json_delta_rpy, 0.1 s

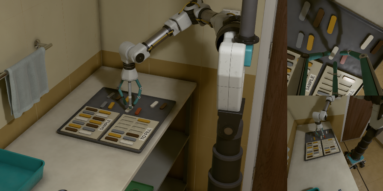R 524 -348 42, 0 0 -100, -98 21 0, 38, tips 0 -26 200, 22 13 199, -22 13 200. Base. Camera -88 1541 1188, 24 -84 -48, -96 -27 -1

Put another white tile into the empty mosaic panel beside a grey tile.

{"arm": {"position": {"x": -1.0, "y": 0.3, "z": -1.1}}}
